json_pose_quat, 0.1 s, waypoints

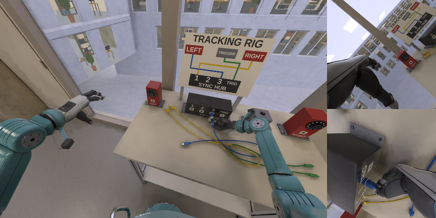R 553 -276 52, 62 78 0, -1 0 -100, 0, tips 14 39 125, 24 53 126, 6 51 126. L 467 287 218, 57 -10 -82, -76 32 -56, 96, tips 15 12 123, 21 -106 124, 4 -106 125. Base. Head 0 46. Camera 129 1 571, 70 0 -72, 0 -100 0
{"right": {"position": [0.553, -0.276, 0.052], "rotation": [0.667, -0.667, 0.237, -0.231], "gripper": 0.000, "thumb": [0.014, 0.039, 0.125], "index": [0.024, 0.053, 0.126], "middle": [0.006, 0.051, 0.126]}, "left": {"position": [0.467, 0.287, 0.218], "rotation": [0.214, -0.543, 0.784, -0.212], "gripper": 0.096, "thumb": [0.015, 0.012, 0.123], "index": [0.021, -0.106, 0.124], "middle": [0.004, -0.106, 0.125]}, "base": [0.000, 0.000, 0.000], "head": [0.002, 0.802]}

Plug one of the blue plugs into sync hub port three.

{"right": {"position": [0.563, -0.280, 0.056], "rotation": [0.668, -0.665, 0.236, -0.238], "thumb": [0.015, 0.047, 0.123], "index": [0.023, 0.048, 0.125], "middle": [0.006, 0.048, 0.125]}, "left": {"position": [0.467, 0.287, 0.219], "rotation": [0.215, -0.542, 0.784, -0.213]}, "head": [0.009, 0.801]}
